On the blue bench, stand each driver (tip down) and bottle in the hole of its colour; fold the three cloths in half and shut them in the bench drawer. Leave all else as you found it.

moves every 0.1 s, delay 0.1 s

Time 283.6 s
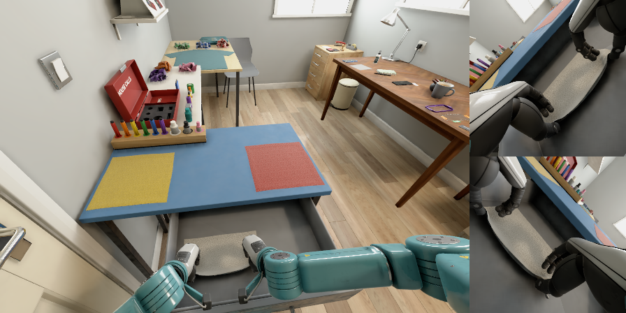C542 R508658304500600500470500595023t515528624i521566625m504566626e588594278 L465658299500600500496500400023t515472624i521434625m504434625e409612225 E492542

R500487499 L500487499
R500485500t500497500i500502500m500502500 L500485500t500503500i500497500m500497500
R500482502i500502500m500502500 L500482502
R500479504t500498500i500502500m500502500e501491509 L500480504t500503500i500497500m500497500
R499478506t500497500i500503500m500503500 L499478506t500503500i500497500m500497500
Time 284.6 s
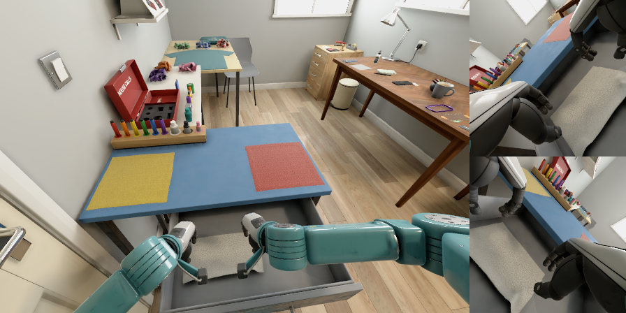C542 R507637311500600500470500595037t515521624i521573625m504573626e589587285 L465638306500600500496500400038t515479624i521427625m504427625e410611234 E492542

R497483518t500497500i500503500m500503500 L498483519t500503500i500497500m500497500
R498487513e498490509 L498488513
R499493507 L499493507
hold
hold
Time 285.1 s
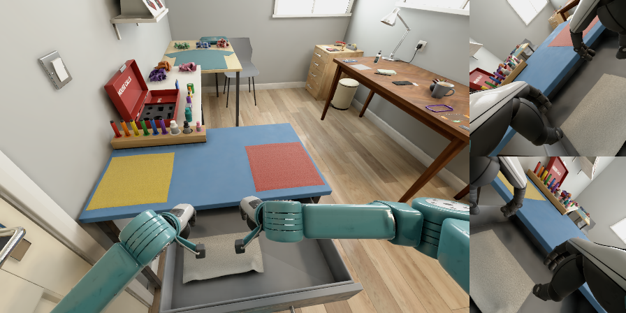C542 R506631318500600500470500595043t515518624i521576625m504576626e588582289 L464631313500600500496500400044t515483624i521424625m504423625e412609242 E492542

hold
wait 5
R499498509500501500500i500499500m500499500
R496495519500503500500t500502500i500498500m500497500
R493491530500505500500t501504500m500498500
R492489538500506500500t501509499i500496500m500497499
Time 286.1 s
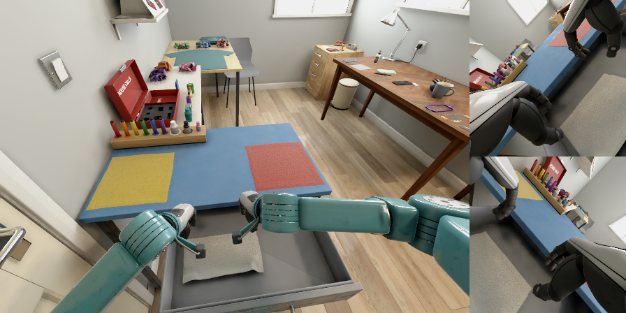C542 R505630324500600500473500596041t515519624i521575625m504574626e586581291 L464631313500600500496500400044t515483624i521423625m504423625e412609242 E492542

R491489543500507500500t500503500m500497500
R491490544500507500500t500504499m500497499e479490515
R491493546500507500500t500499500m500498500e477489514
R490495548501506500500t500502500i500498500e474491513
R490497549501506500500t500505500i500496500m500499500e471492512
